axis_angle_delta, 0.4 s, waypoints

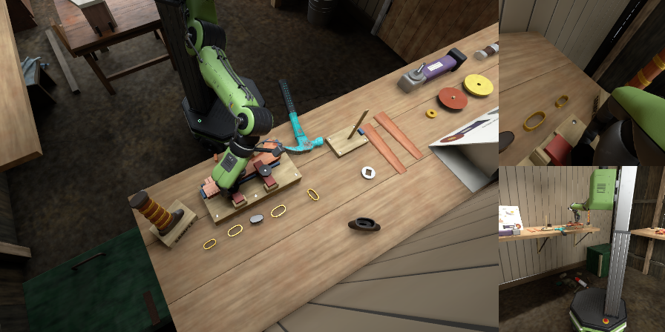R 432 -730 915, 5 -2 -100, -40 -92 0, 16, tips 2 24 123, 15 66 124, 7 44 65, -10 41 57. Base. Camera 578 -959 1623, -17 40 -90, 93 38 -1

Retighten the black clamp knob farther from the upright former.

position: -0.4 0.2 0.0; rotation: -0.27 -0.44 -0.86 18.6; gripper: 0.0; thumb: 2.4 3.0 -0.9; index: 0.4 -2.3 -0.9; middle: 0.0 0.1 -0.2; ring: 0.0 0.1 -0.1
base: 0.0 0.0 0.0
